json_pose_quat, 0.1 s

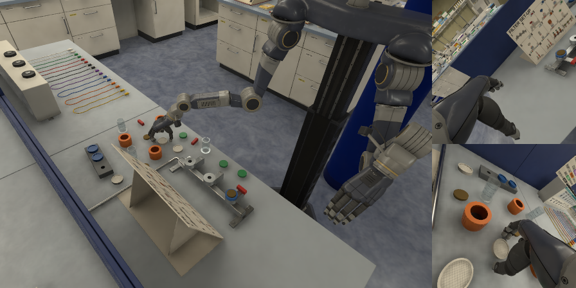R 491 -513 15, -1 0 -100, 77 -64 0, 62, tips 15 8 124, 23 86 125, 6 86 125, -10 40 66, -21 39 60. L 443 299 293, 0 0 -100, -96 28 0, 96, tips 15 12 123, 21 -106 124, 4 -106 125, -13 -107 122, -28 -104 102. Base. Camera 1007 328 895, -54 -50 -68, -71 70 4
{"right": {"position": [0.491, -0.513, 0.015], "rotation": [0.001, 0.906, 0.422, -0.003], "gripper": 0.062, "thumb": [0.015, 0.008, 0.124], "index": [0.023, 0.086, 0.125], "middle": [0.006, 0.086, 0.125], "ring": [-0.010, 0.040, 0.066], "little": [-0.021, 0.039, 0.060]}, "left": {"position": [0.443, 0.299, 0.293], "rotation": [0.001, 0.602, -0.798, -0.001], "gripper": 0.096, "thumb": [0.015, 0.012, 0.123], "index": [0.021, -0.106, 0.124], "middle": [0.004, -0.106, 0.125], "ring": [-0.013, -0.107, 0.122], "little": [-0.028, -0.104, 0.102]}, "base": [0.000, 0.000, 0.000]}

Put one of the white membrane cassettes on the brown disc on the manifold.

{"right": {"position": [0.491, -0.513, 0.016], "gripper": 0.051, "thumb": [0.015, 0.016, 0.124], "index": [0.023, 0.078, 0.125], "middle": [0.006, 0.078, 0.125], "ring": [-0.010, 0.040, 0.065], "little": [-0.021, 0.040, 0.060]}}
